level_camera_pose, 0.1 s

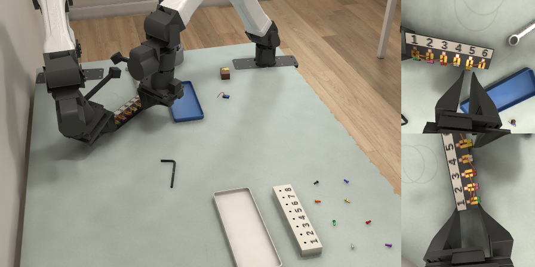R -251 715 1052, 21 92 33, 85 -1 -52, 40. L -159 702 1129, -14 98 11, 53 -1 85, 17. Camera 731, -1 58 82, 100 2 0
R437679513521592533585499448040 L460676532486598511553499585017

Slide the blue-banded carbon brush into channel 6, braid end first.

R437679513521592533585499448036 L465673532485598510552499585017
